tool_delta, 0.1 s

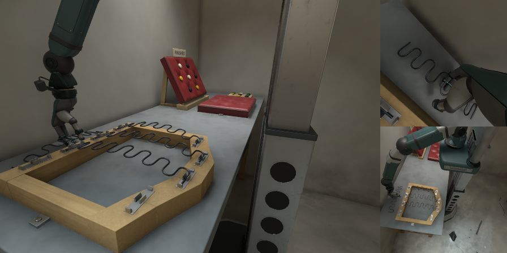R -358 246 561, 56 80 -21, -75 60 28, 34, tips 15 22 124, 21 71 125, 4 70 125. Base. Camera 1072, 1 32 95, 100 -2 0

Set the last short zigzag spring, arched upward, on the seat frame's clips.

R500500503501500500487t501512497i500491498m500498499
